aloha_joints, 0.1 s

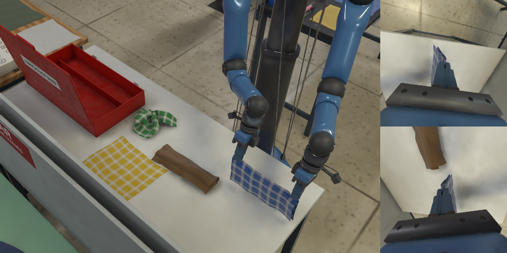R joints -20 10 101 -13 -99 -43, 518 -105 163, 25 -14 -96, -83 47 -29, 3. L joints -8 26 77 6 -87 -111, 641 108 164, 25 -14 -96, 83 -48 29, 3. Torso joints 828. Base. Camera 1484 -110 1305, -68 -13 -72, -21 98 3
[-0.148, 0.455, 1.342, 0.106, -1.521, -1.934, 0.03, -0.358, 0.168, 1.761, -0.228, -1.733, -0.757, 0.03, 0.828, 0.000, 0.000, 0.000]

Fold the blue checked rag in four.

[-0.148, 0.456, 1.341, 0.102, -1.520, -1.933, 0.06, -0.358, 0.168, 1.760, -0.229, -1.733, -0.757, 0.05, 0.828, 0.000, 0.000, 0.000]
